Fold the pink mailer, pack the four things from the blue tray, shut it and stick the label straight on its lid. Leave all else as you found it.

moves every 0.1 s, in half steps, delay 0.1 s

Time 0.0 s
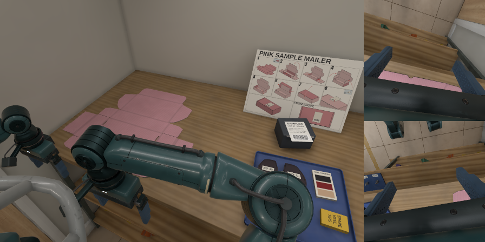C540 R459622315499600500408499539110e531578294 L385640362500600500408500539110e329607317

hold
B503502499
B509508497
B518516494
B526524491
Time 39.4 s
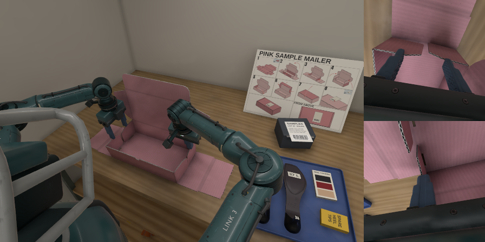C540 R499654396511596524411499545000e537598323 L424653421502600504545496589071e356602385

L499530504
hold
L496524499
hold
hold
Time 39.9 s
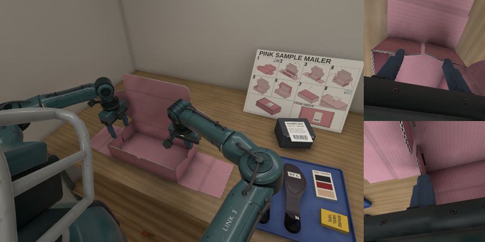C540 R499654396511596524411499545000e537598323 L425654422502600503545496589070e358602386

R501502498
R502484497497500500500
R508456489496500505500
R519434474493500510500
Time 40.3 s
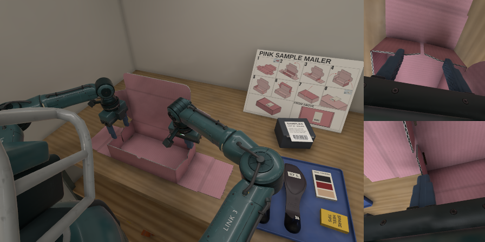C540 R499652395511597523411499545000e537598323 L425654422502600503545496589071e358602386

R533438455488498513500e535476459
R545452439484498518500e547484447
R558482436484500515500
R567508440483500510500
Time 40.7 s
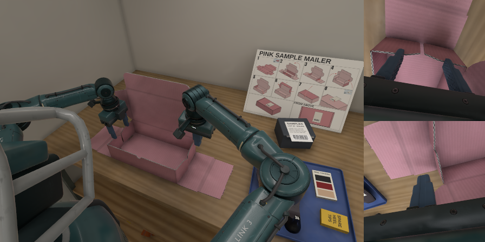C540 R507640384500599514411494545000e545593314 L425654422502600503545496589071e358602385

R574534448485500504500
R578552456488500499500
R578564458488500496500
R569568464490500497500e527526463
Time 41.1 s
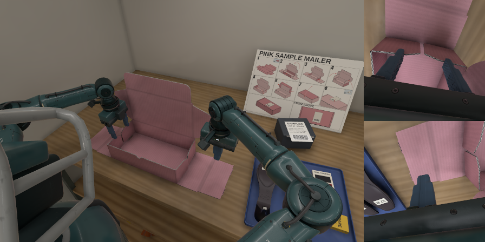C540 R524648373498600505411496545000e555599303 L425654422502600503545496589071e358602385

R554578471492500497500
R540584480
R524576488498500499500
R512562494
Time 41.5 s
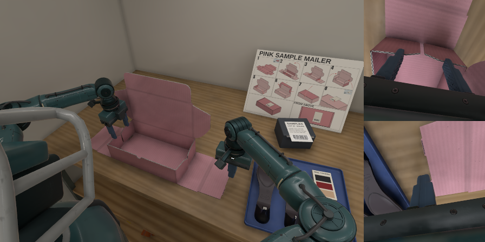C540 R535665367499600500411499545000e560606297 L425654422502600503545496589071e358602385

R503542500
R500526500
R500514503
R499508502
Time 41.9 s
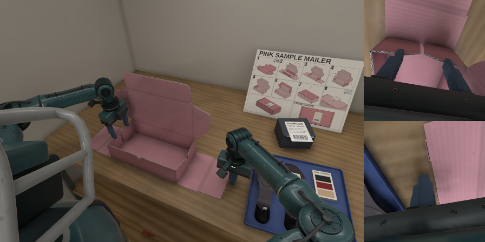C540 R536673367500600500411500545000e561610296 L425654422502600503545496589071e358602385

R499504502
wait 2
R494502505
R487500508
R483500510
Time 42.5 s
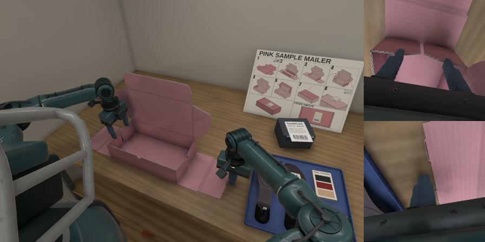C540 R535673367500600500411500546000e560611297 L425654422502600503545496589071e358602385

R484500508 L495520496
R491500506
Re498492503
hold
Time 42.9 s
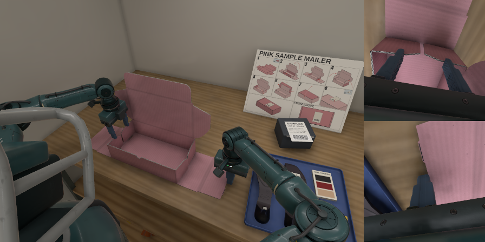C540 R534673368500600500411500546000e560611298 L425654422502600504545496589071e358602385

hold
R492496504500498503500
R492490504502498507500
R491482506508500516500
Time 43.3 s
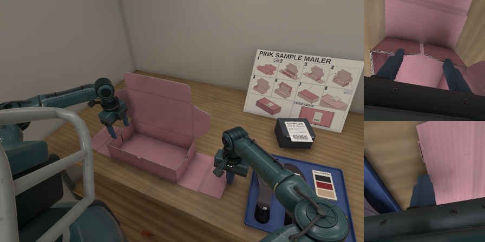C540 R533673368500600500411501545000e559609299 L425654422502600504545496589071e358602385

R491476506512500524500
R487472508515500531500
R480468510515500534500
R473468513517500535500
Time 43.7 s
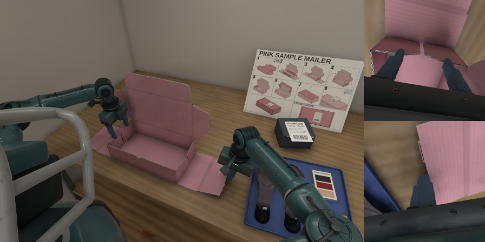C540 R533668369486599507412484545000e562611293 L425654422502600504545496589071e358602385

R467470518518498536500
R456480522518498536500
R450490527518500533500
R447502528514500528500
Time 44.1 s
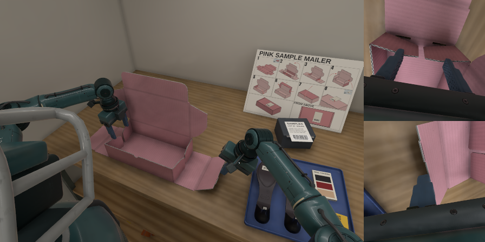C540 R526662372459589520421455541000e564614288 L425654422502600504545496589072e357602385

R445514527509498522500e497516510
R455526524506500512500
R467532518
R476522512501500498500
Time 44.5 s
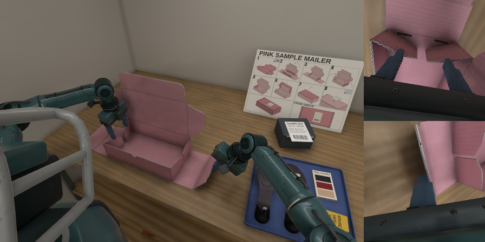C540 R517664377449582526427443537000e564618289 L424654422501600503546497589073e358602385

R478512509499500494510
R476496509501504488508
R472482511503506482519
R469468515507508478500
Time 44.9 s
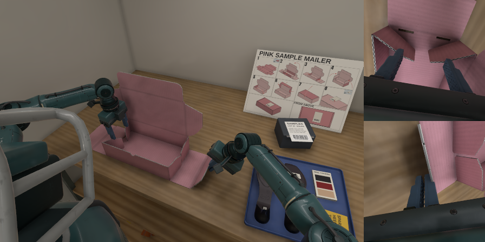C540 R515663378455585528425447539004e563617291 L424654422501600503546497589073e358602385

R471462516511510476528
R476468515510510477500
R476472515508508479522
R475478517508506479500
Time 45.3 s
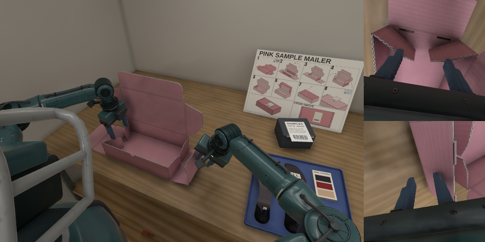C540 R509656380472589536419458541036e561610294 L424654422501600503545497589073e358602385

R474482515509506482518
R472488517509506484500e482470524
R472494517508504486517
R468500519508504489500
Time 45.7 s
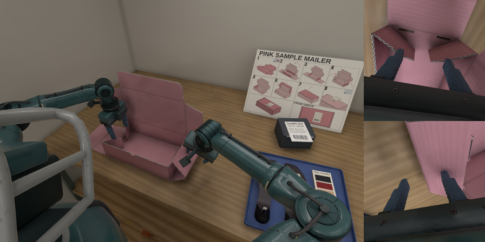C540 R504652383486589543416466543062e558604300 L425654422501600503546497589072e358602385

R467504521505502494500 L500516500497498500500
R468506523502500497500 L499514502496498502500
R467506528500500497495 L500512503494500501500
R469508532496500495500 L499512502494500501500
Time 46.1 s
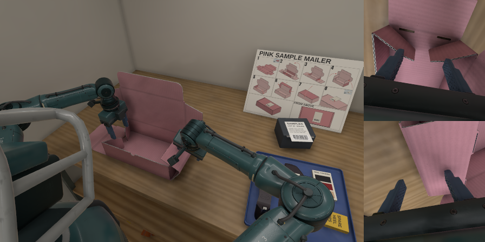C540 R497652387491588546415469543070e554601306 L425654422500600502545498589072e358602386

R472510534494500491494 L500512500
R479516532492500484500 L499512502496500502500
R485524526488500476493
R494532521486500472500
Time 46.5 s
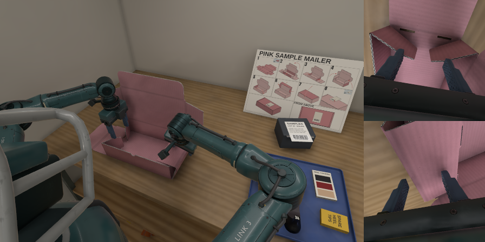C540 R491654393497590543413476544060e546600316 L425654422500600500545500589072e359602386

R502550514486500472490e452496541
R510568507487502478500e465506531
R519582504488502483482
R526594499
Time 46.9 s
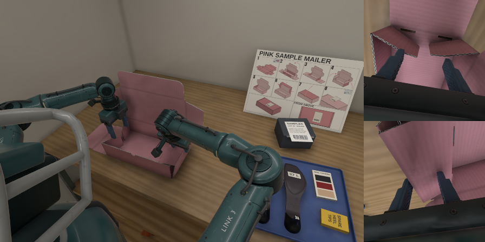C540 R489654395512592538410493544045e537596323 L425654421500600500545500589071e360602386

R504508508499500502500 L503508510499500502500
hold
hold
R501512498496502492511 L498502499501500498500
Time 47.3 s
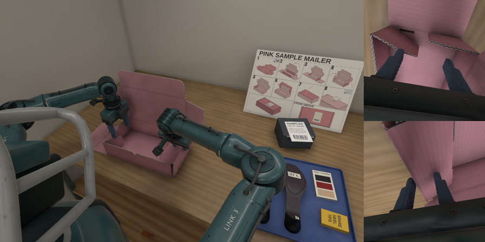C540 R490654396509592539410491543033e538597322 L425654423499600499545501589072e360602386

hold
R501510498497500498500
L500504500
hold
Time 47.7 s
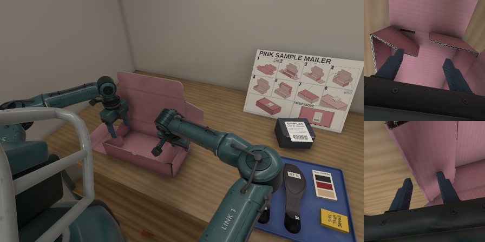C540 R489654396511592538410493544045e537597323 L425654422499600499545501589072e360602386

L500500500
L499496502
L496490505
L490490507502498497500
L480492510504494498500
